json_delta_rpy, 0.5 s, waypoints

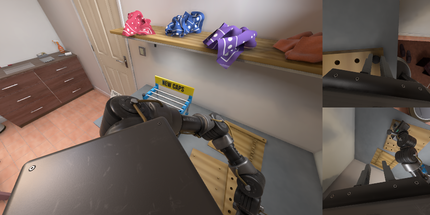R 484 -95 466, 41 8 -91, -83 43 -34, 33. L 449 -91 44, 15 -38 -91, -93 -36 0, 22. Base. Head 66 45. Camera 104 74 786, 27 65 -71, 92 -40 -1

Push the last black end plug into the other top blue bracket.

{"right": {"position": {"x": 0.0, "y": 0.1, "z": 0.1}}, "left": {"position": {"x": -0.1, "y": 2.6, "z": 27.4}, "rotation": {"roll": 0.0, "pitch": -0.1, "yaw": 0.0}, "grip": 0.00}, "head": {"pan": -0.1, "tilt": 0.0}}
